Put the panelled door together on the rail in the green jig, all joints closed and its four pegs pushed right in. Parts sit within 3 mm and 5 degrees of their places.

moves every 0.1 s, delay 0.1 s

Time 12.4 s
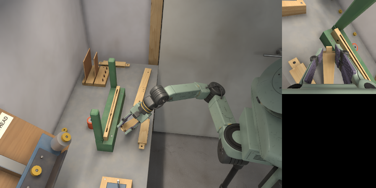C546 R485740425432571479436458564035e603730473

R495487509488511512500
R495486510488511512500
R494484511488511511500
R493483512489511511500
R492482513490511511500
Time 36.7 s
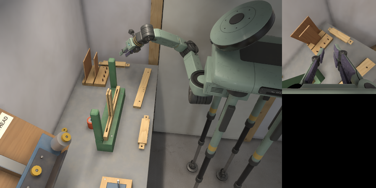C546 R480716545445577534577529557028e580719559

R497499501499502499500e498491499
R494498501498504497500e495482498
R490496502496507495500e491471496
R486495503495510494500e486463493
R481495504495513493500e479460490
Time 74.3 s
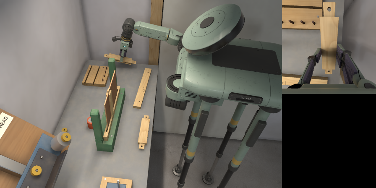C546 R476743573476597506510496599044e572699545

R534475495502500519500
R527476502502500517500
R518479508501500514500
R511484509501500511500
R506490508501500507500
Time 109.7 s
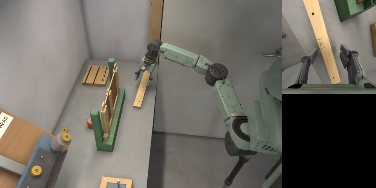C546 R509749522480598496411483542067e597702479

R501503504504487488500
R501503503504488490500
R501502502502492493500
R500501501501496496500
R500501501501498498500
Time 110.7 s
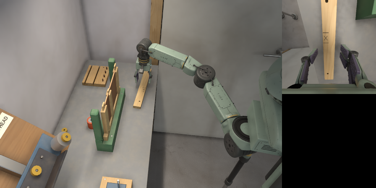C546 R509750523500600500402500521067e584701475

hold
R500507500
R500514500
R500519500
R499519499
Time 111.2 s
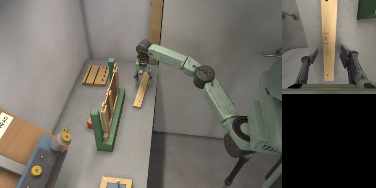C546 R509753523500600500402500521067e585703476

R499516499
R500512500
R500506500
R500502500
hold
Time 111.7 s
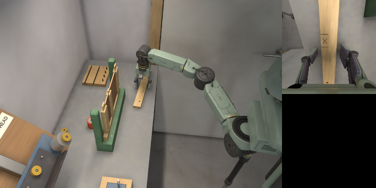C546 R509761523500600500402500521067e586706477

R500500500500500500463
hold
hold
hold
hold
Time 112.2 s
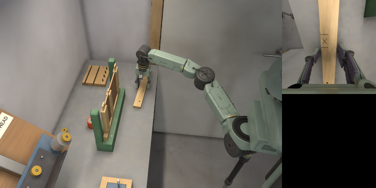C546 R509761523500600500402500521050e586706477

hold
hold
hold
hold
hold
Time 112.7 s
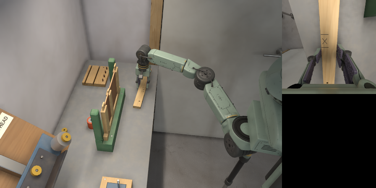C546 R509761523500600500402500521045e586706477

hold
hold
R500491500
R500482500
R500476500
R500477499
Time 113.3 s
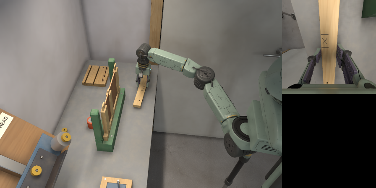C546 R509757523500600500402500521044e586704476

R500484498500499502500
R499491495501499505500
R498494490502500509500
R497492484502500513500
R496489479502499517500
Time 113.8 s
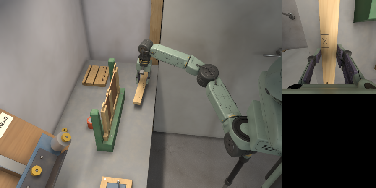C546 R508750521493600502402493521044e591701477

R495485475502499519500
R494482474502499519500
R493479472502498519500
R492476470503498519500
R492473469503499519500
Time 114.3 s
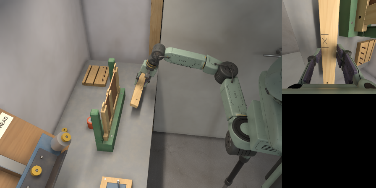C546 R505740506458590507411457517044e619699480

R491470468502499519500e530499497
R490468467502498519500e526499496
R489466467503498519500
R488464466503499519500
R487462466502499519500
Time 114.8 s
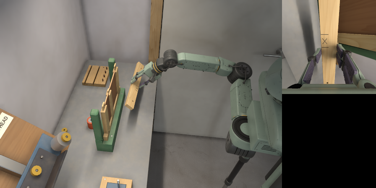C546 R500726490431572510429431512044e631699478

R486460465502499519500
R484460465503499519500
R483460465503498518500
R481460466503498519500
R479462469503499519500
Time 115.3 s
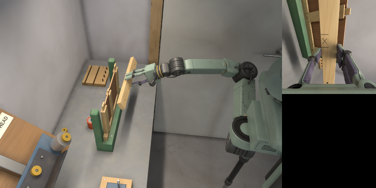C546 R491702470410541512460409507044e634695476

R476466470503499519500
R475471474503499519500
R476480482502499517500
R479489488502499514500
R485496495502500510500
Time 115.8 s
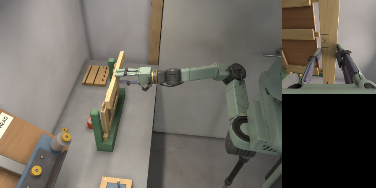C546 R480688457401511512489401502044e622704481

R490499498501500506500
R495500500500500503500
R498500500500500502500
R499499500
hold
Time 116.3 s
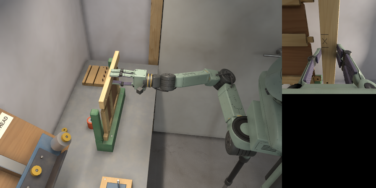C546 R474687455401500511500400501044e614714483

hold
R500500500501500501500
hold
hold
hold
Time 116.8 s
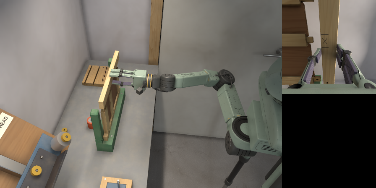C546 R474687455401500511500400500044e614715483

hold
hold
R498504499
R496508499
R496510499499500499500
R498510500499500498500
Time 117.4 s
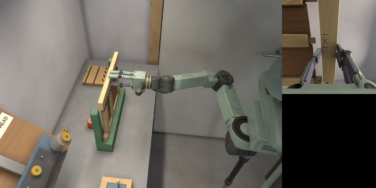C546 R473689455401500511500400500044e613717483

R499510501500500498500
R498512501499500497500
R497515501
R497516500
R498514500
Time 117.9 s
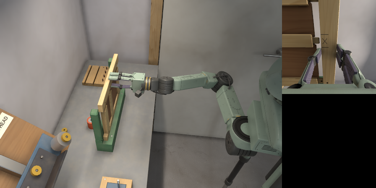C546 R473692455401501511499400500044e612718483

hold
hold
hold
R499505499
R499509499500500498500
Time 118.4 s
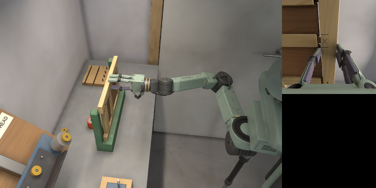C546 R473695455401503512497400500044e613719483

R499511499
R498512499502499497500
R498512499503499497500
R497514499504499497500
R497515499
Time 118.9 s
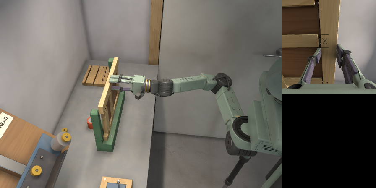C546 R473696455401502512499400502044e612722484

R496515499
R496516500
R496517500503500494500
hold
R496517500502500495500
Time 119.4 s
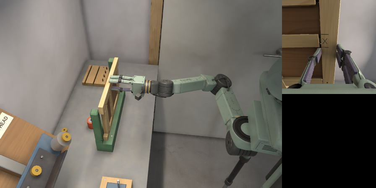C546 R473697455401501512499400501045e612723484

hold
hold
hold
R496516500502499494500
R495516500502499493500
R495516500503499493500
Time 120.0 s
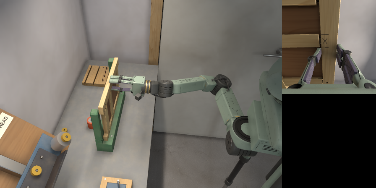C546 R473697455401501512500400501045e612724484

R496517500503499493500
hold
hold
R496517500504500494500
R496517500504500495500
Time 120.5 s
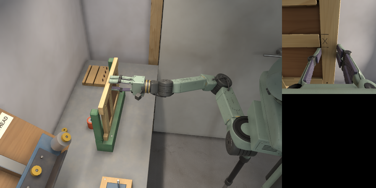C546 R473697455401501511499400501045e612723484

hold
R496516501503500496500e503493500
hold
hold
R496516501502500494500
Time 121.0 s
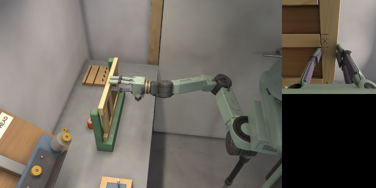C546 R473697455401500511500400500045e612724484

R496516501502500493500
hold
R496515500501500494500
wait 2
R496515501500500495500
R496515501500500496500
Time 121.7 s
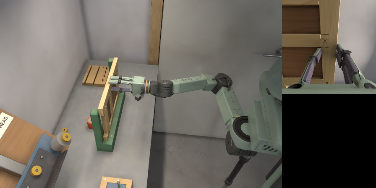C546 R473698455401502511498400499044e612722484

hold
hold
hold
R498511500500500497500
R499507500500500499500
R500504500500499500500
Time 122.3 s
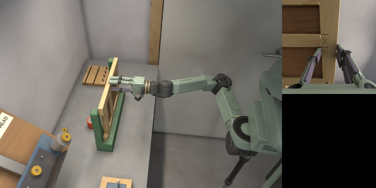C546 R473698455401501511499400499044e613723484

R500501500500499500517
hold
R500500500
R500500500500500500500
hold
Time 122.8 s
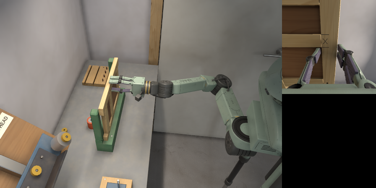C546 R473698455401500510500400499055e613724484

R500501500
R502500500
R508500499
R515500498
R516500499
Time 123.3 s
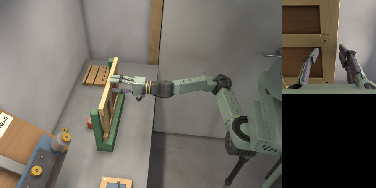C546 R474698455401500511500400499062e614724484

R512500499
R507501499
R504501500
R502501500
R501500500
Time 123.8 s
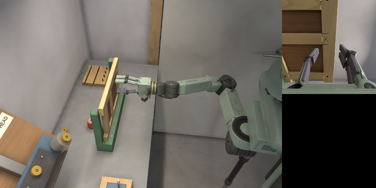C546 R480698455401500511500400499062e620725484

hold
hold
hold
R503501501498501499460
R507502503496503497460e506489499
R512502506493504494460e512480498
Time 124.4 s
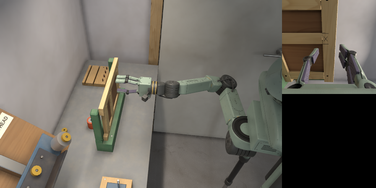C546 R481698455401501511499400501062e620724484

R516503508490506492463e513478497
R518504508488507491500e515479497
R519505509488508490500e513478496
R518505510487508490500
R517507511487509490500
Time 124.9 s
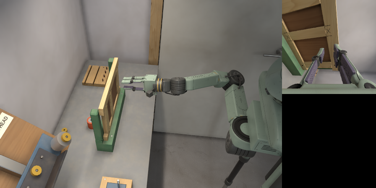C546 R490700459405520522485404522020e628712482

R514508512488509490500
R513509512488509490500
R511509512487510491500
R510511512487510491500
R508512512487510491500
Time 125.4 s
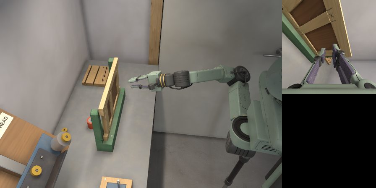C546 R498705466415542530475416548020e630704480

R506513512488509491500
R503513512489509492500
R501513510490508493500
R501510507493506494500
R500506504496503496500
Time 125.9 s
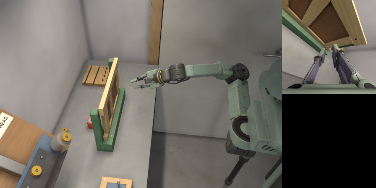C546 R500711472427560532473432568020e626701480

R500502503
R500501501499500500500
hold
hold
hold
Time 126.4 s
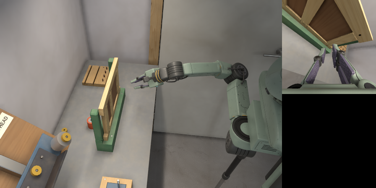C546 R500712472429563531473434570020e626701480

B502497500
B506492500
B510485500
B514478500
B518473500
R500500501 B521469500
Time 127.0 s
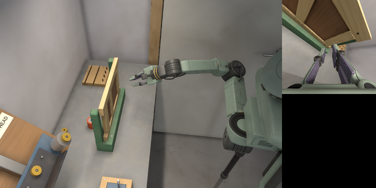C546 R497712481429563531473434570020e622701490

B523464500
B524462501
B526460501
B527458500
B527459500
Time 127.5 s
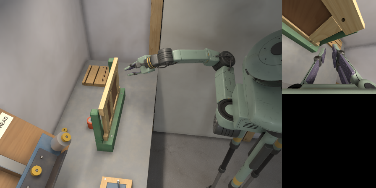C546 R489712500429563531473434570020e615701508

B526460500
B525462500
B523465500
B520469500
B517474500
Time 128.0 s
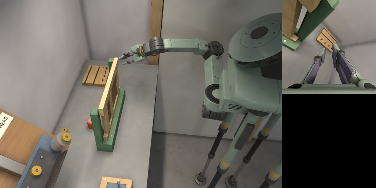C546 R480713526429563531472434570020e605701535

B514479500
B511484500
B506491500
hold
hold
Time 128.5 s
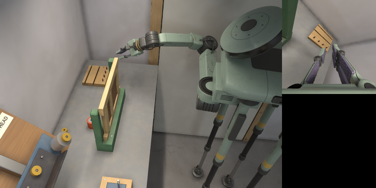C546 R476713536429563531472434570020e602701543

hold
hold
hold
hold
R499503502498502499500
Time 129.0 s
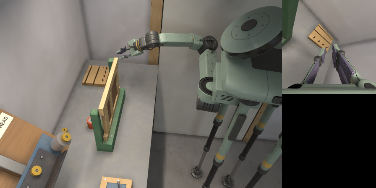C546 R476712535429563531473434570020e602701543

R498506504496503497500
R497511507493505494500
R495515509491508493500
R492518511490509492500
R489521511488510490500
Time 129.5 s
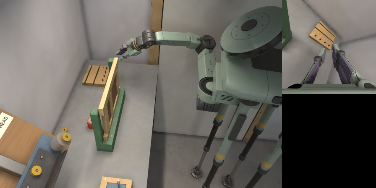C546 R475717538436571530474443578020e598699543

R486523509488510490500
R483523507489510490500
R481523505489510490500
R479523503489510490500
R477524501490510489500
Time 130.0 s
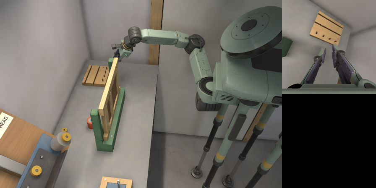C546 R466730543457588522482468593020e576699542

R475523498490510489500
R475521494490510489500
R476520491491510489500
R476519488492511489500
R477517487493511488500
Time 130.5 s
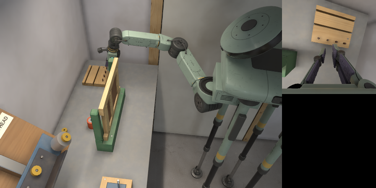C546 R453742541481598510496489599020e550701533

R480513487493509489500
R483511486494508491500
R489507491497506494500
R494504494499503496500
R498501498499502498500
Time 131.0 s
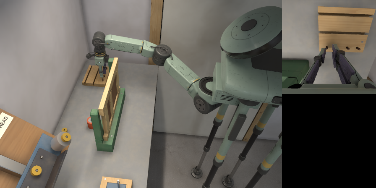C546 R444748534498600501510499600020e532704521

R499501499
hold
R499500499
hold
hold
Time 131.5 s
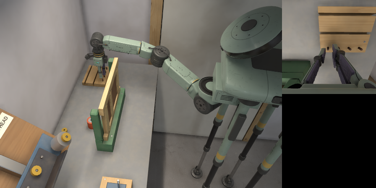C546 R444748534499600500511500599020e532704521

hold
R499505499
R499511497
R499515498500500499500
R499515500
R500513500
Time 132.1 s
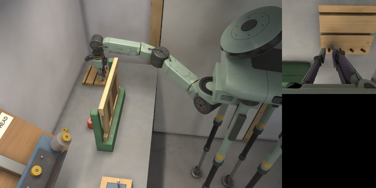C546 R443753533500600500511500599020e531707521

R500510500
R500505500
hold
hold
R500500500500500500480
hold
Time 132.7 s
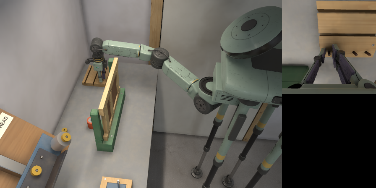C546 R443756533500600500511500599020e532708522

hold
hold
hold
hold
hold
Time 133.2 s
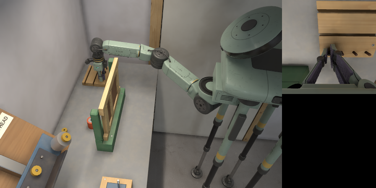C546 R443756533500600500511500599007e531708522

hold
hold
hold
R500494500
R500488500500500501500
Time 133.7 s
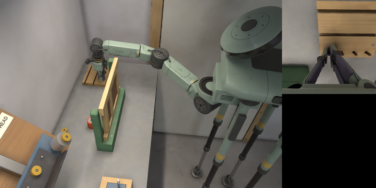C546 R443756533500600500511500599007e531708522

R501484499500501502500
R503483499500501502500
R505486499499502504500
R506489498499503506500
R505492497499502505500
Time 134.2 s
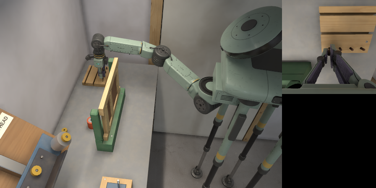C546 R444748532495600500514501599007e537704526

R504494498499501503500
R502498499
hold
R500500500
hold
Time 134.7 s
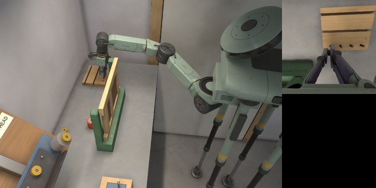C546 R446746532491600499515502599007e540704527

B499500500
B491499500
B476498500
R502498500500500501500 B460496500
B451495500
R501499500 B449494500
